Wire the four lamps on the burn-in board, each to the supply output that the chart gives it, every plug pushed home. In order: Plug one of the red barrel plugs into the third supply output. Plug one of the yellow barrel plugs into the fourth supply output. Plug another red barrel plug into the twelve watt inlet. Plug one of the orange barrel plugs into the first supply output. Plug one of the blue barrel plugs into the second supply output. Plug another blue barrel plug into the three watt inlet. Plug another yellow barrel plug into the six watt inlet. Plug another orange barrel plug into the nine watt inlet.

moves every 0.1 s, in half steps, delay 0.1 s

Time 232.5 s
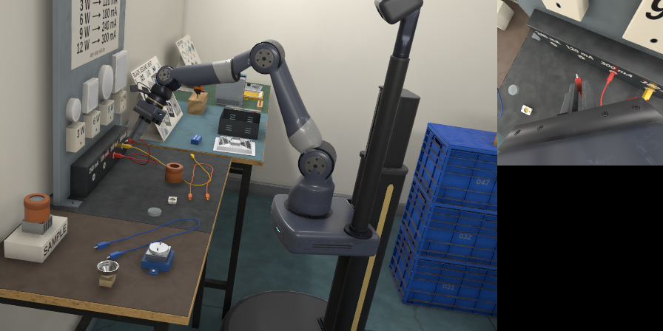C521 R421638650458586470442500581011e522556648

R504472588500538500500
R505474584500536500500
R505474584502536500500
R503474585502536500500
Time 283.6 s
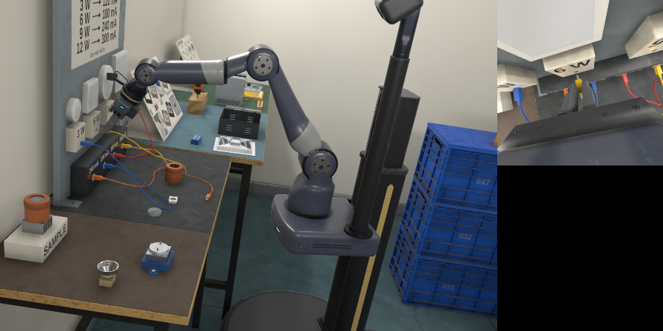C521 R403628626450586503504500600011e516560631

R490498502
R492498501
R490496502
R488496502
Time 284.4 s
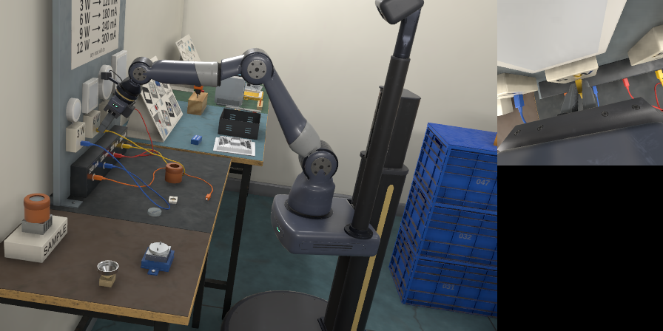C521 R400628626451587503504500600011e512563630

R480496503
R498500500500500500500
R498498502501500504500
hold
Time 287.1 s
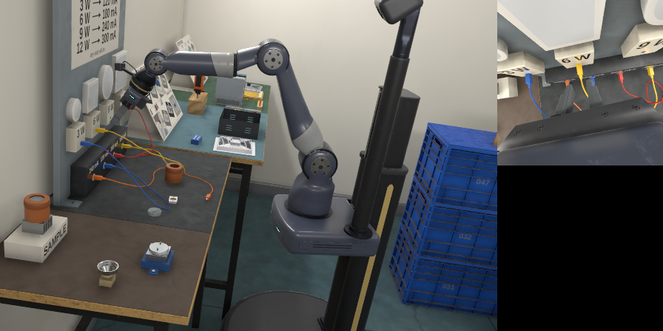C521 R412619626449586496492500600026e525553632

R568514497500464500500
R571520499500464498500
R573522498500464498500
R568524497500466500500
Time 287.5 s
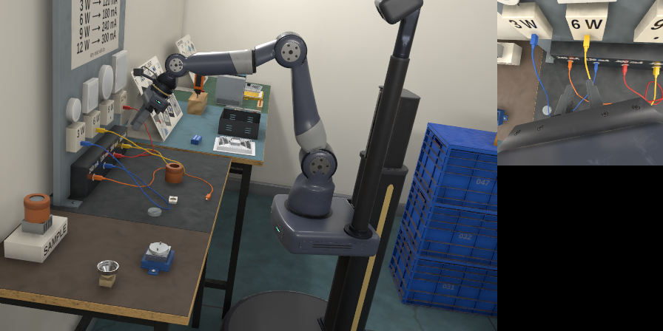C521 R429623625452586482463499593026e539546635

R570528497500464500500
R573530498500464500500
R573532500500464500500
R573534500500464500500
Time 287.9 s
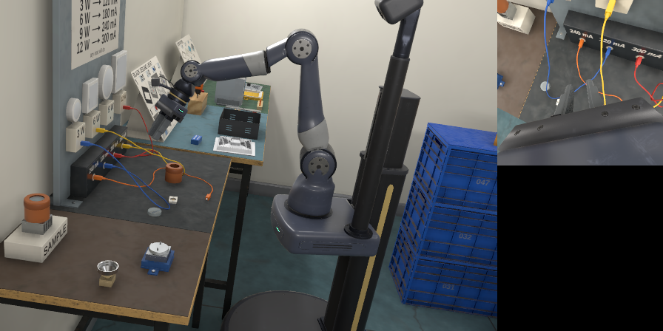C521 R444629625458586470440499580026e547544636

R571536499500464500500
R571536501500464498500
R573536500502464498500
R575538502502464500500
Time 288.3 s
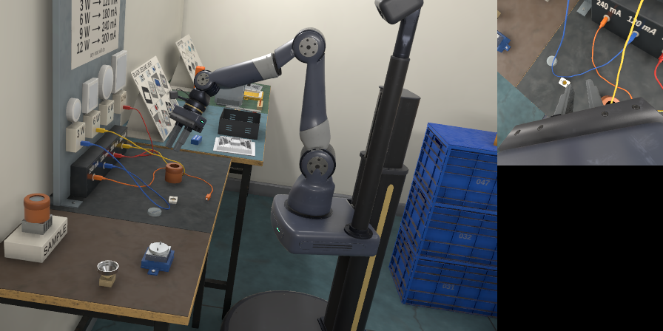C521 R458636625466586461424499564026e550543637

R573538500500464500500
R573540502500464500500
R571544501500464500500
R568556497500466498500
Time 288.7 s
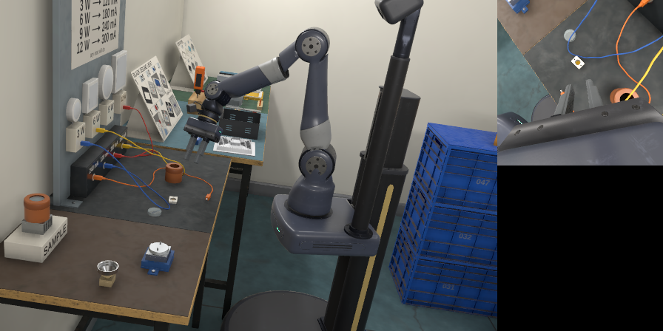C521 R476646625479586453408498539026e552542639

R562570494500468498500
R547574492500474500500
R529566491500484500500
R511544494
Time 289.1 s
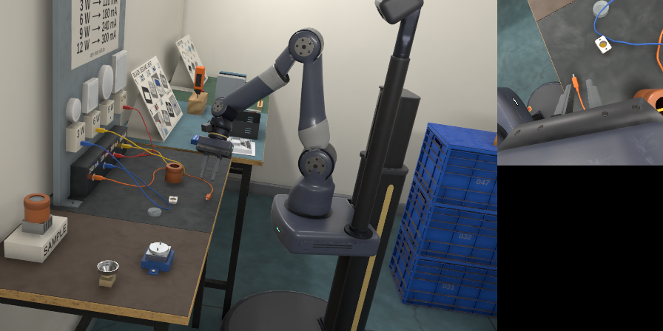C521 R487659624489586450402499519026e547544640

R504520497
hold
hold
hold
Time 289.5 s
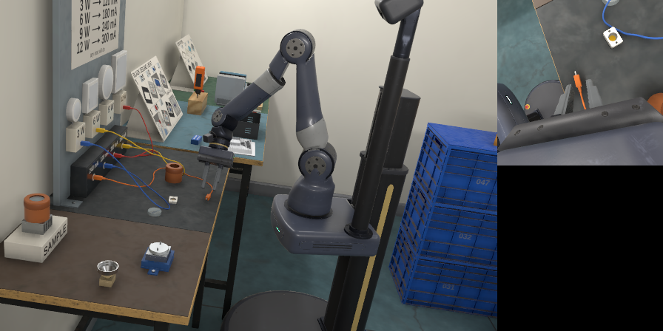C521 R488664623490586449401499517026e542546641

hold
hold
R498500500
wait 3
R505510493502500500500
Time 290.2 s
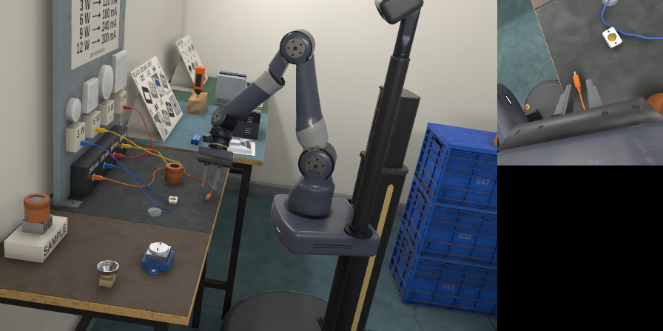C521 R488664623490586449401499517026e542546641

R510520484502500498500
R507524483
R502522488
R501512494
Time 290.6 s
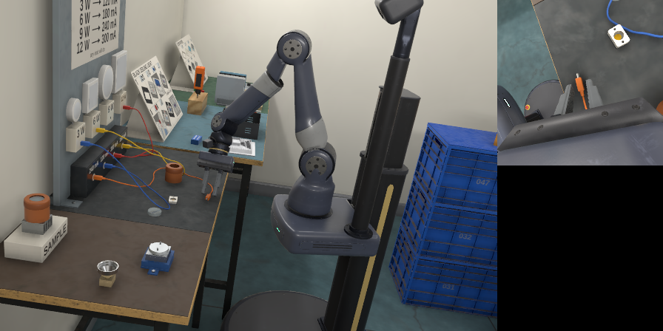C521 R489669620491586450401500517026e539546641

R500502498500502500500
hold
R502500500500500500474
hold
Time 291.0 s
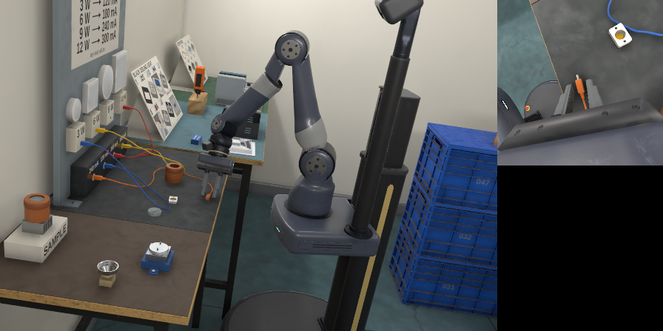C521 R489670620491586450402500518024e538547641

hold
hold
hold
hold
R500488502
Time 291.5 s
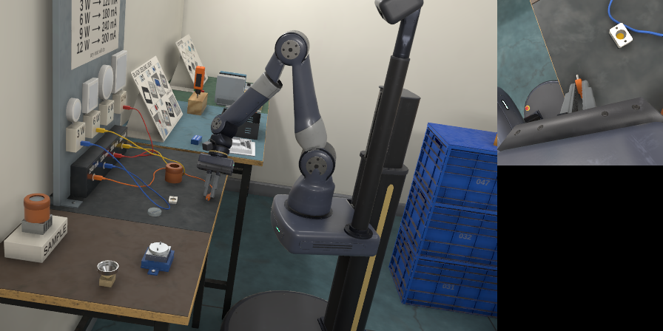C521 R489670620491586450402500518011e538547641

R501468504
R499440508
R498418514500504500500
R492406526500510500500
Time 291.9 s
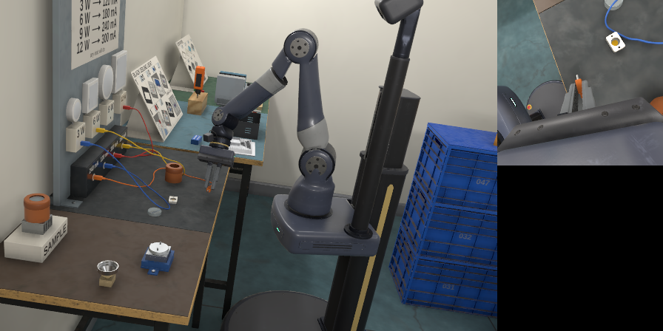C521 R489661621491586450402500518011e544545640

R484406539500518500500
R474418551500524500500
R463432561500530500500
R458444566500534500500
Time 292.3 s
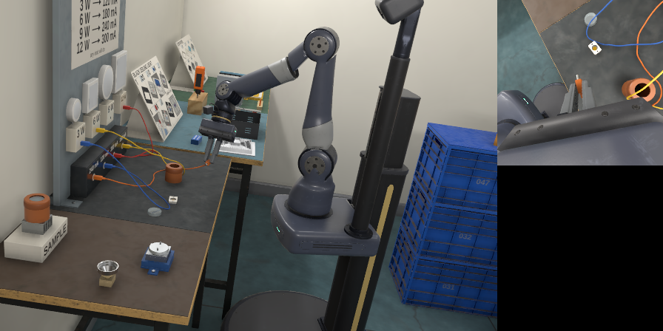C521 R483640632482586453406499535011e560541638

R458456566500536500500
R459462561500536500500
R457466560500536500500
R452470554500536500500
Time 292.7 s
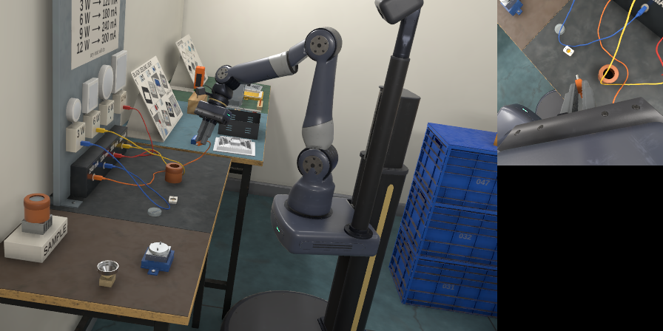C521 R474631645470586459419500559011e560541639

R449474549500536502500
R446476543500538502500
R443478537500538500500
R440484528500534500500
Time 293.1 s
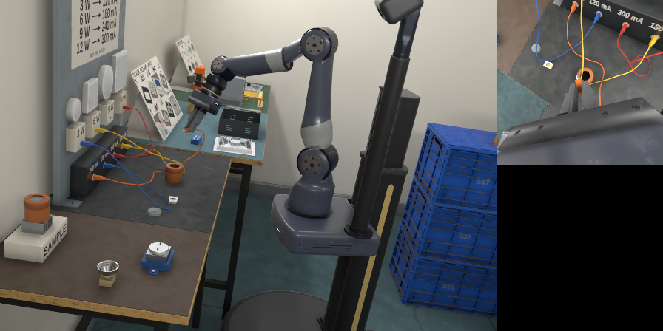C521 R462626654460586469439500579011e556542641

R435488523500534502500
R432492517502536502500
R431494511502536502500
R426498506500536502500
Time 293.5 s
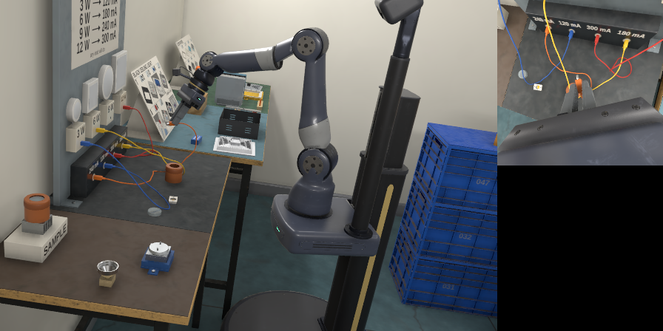C521 R447624658453586481461499592011e549544642

R425500502500536500500
R421502501500536500500
R415504499500536502500
R409506500500534502500
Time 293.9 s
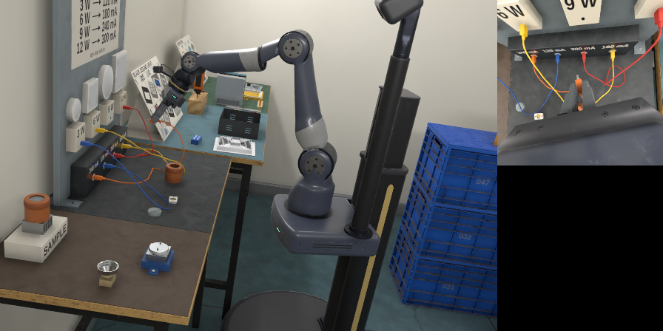C521 R430625658450586494487499599011e537548643

R403508499500530502500
R411510502500520502500
R428510504500512502500
R454506501
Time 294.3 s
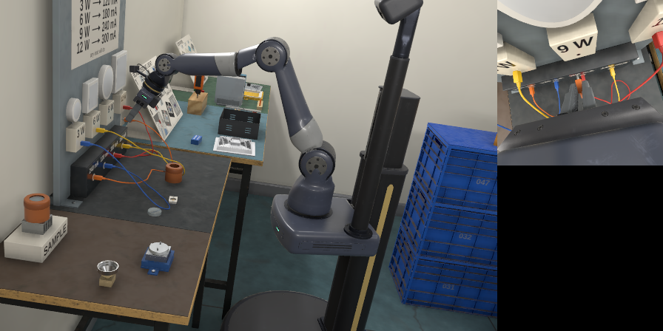C521 R412627658450586502503499600011e524554643

R480502501
hold
hold
hold
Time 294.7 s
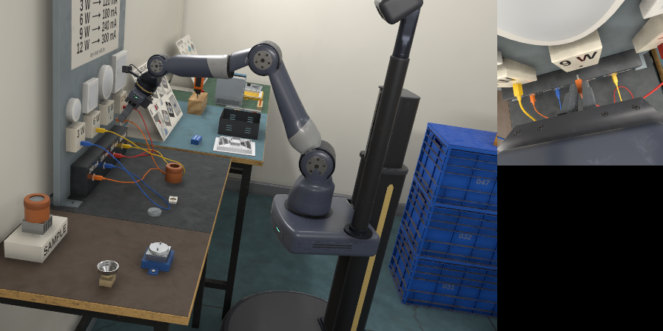C521 R408628658449586503504499600011e519558643

hold
hold
R504498501
hold
hold
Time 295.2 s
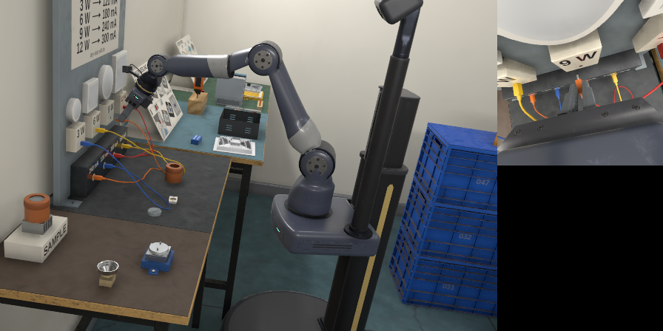C521 R408628658449586503504499600011e519558643

R502498500
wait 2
R499498504
R495498509
R493498509
R495498509
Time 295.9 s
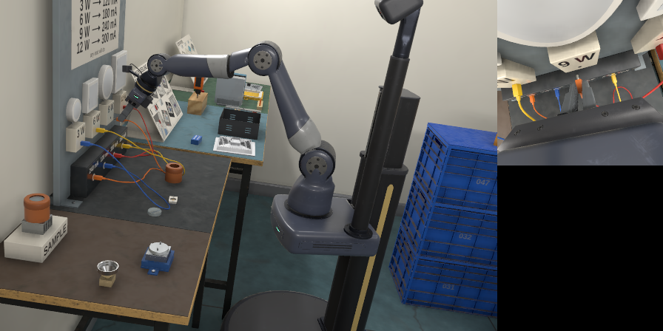C521 R407628660449586503504499600011e518558644

R495498509
R493498507
R490498504
R490500502
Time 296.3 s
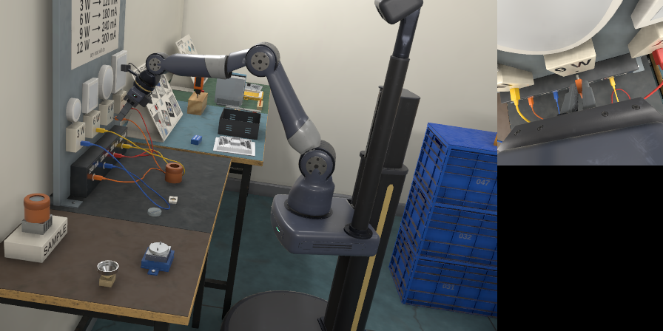C521 R405628661449586503504499600011e517560645

R490498502
R492498501
R490496500
R486496500
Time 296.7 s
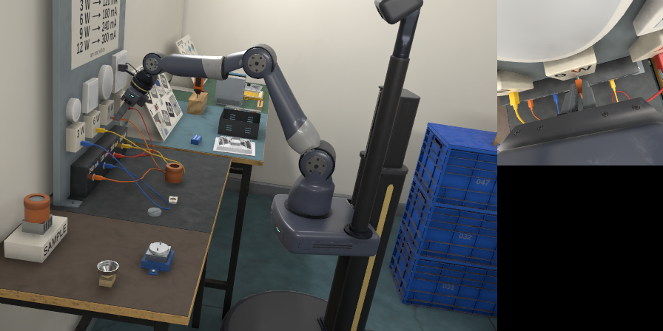C521 R404628661450586503504499600011e515561645

R484496501
R482496501
R480496499
R480496499
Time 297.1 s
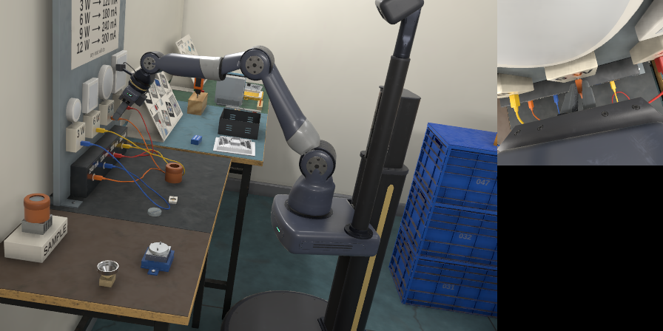C521 R402628661451587503504499600011e513563645

R480496501
R498500500500500502500
R498498500501500504500
hold
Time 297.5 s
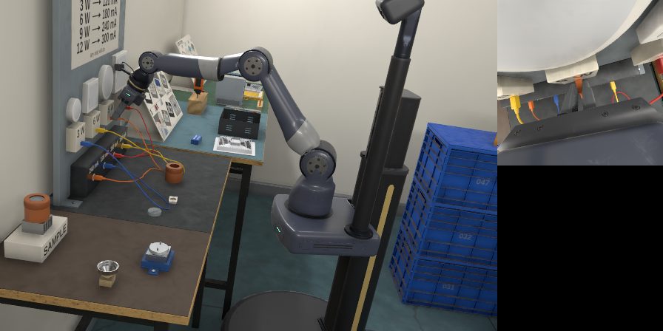C521 R402628661451587503504499600011e513563645

hold
hold
hold
R500498500500500500500
hold
hold
hold
R502498500
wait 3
R502498500500500500510
R502498500500500500507
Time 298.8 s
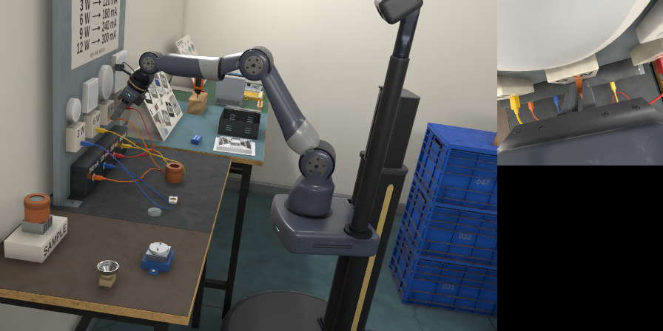C521 R402628661451587503504499600011e513563645

R502498500500500500526
R508486501499500504500
R520464499
R546446499
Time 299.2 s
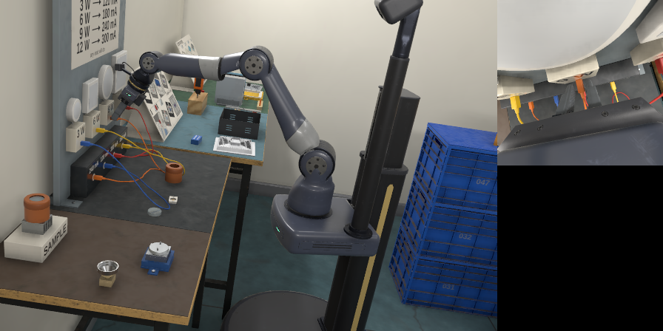C521 R403626661450586503504500600032e516561645

R574438496
R592446495
R605460495
R605474495
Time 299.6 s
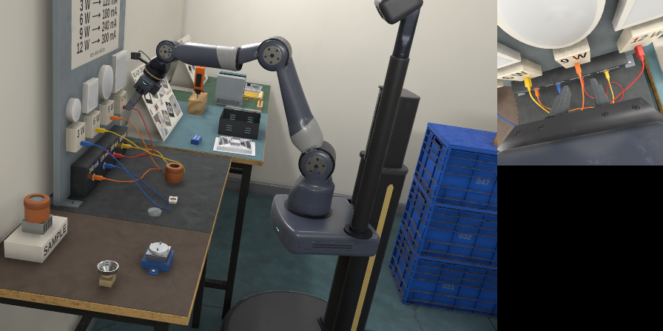C521 R419614661449586503504499600040e534549642

R603478496
R583484497
R554488497
R526496500
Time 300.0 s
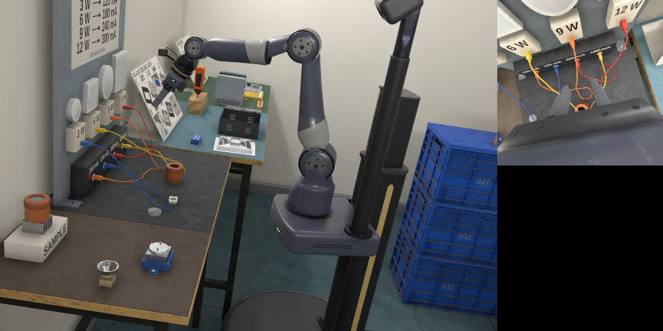C521 R437610660449586503504499600040e548544640

R510498500
hold
hold
hold
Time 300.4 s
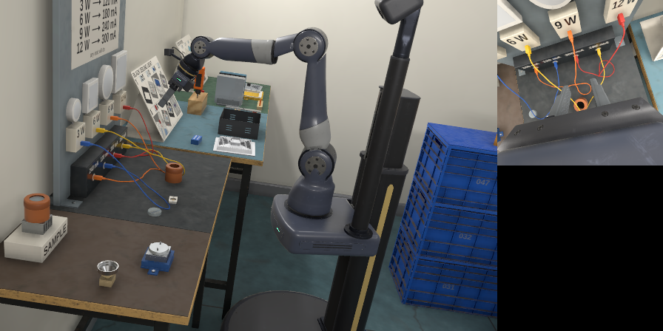C521 R440610660449586503504500600040e551543639

hold
hold
hold
R500500500
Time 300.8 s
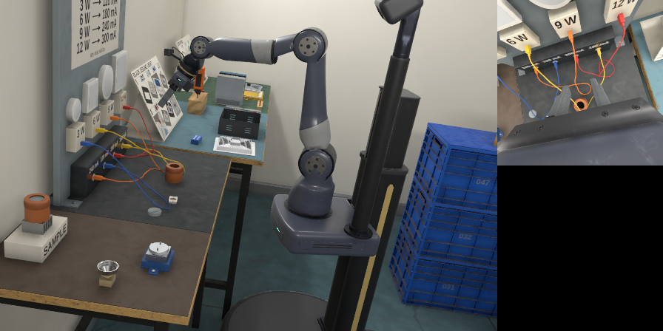C521 R440610660449586503504499600040e551543639

hold
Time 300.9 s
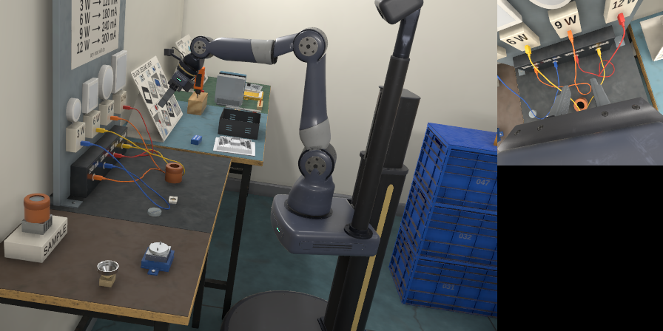C521 R440610660449586503504499600040e551543639

hold
hold
hold
hold
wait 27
done
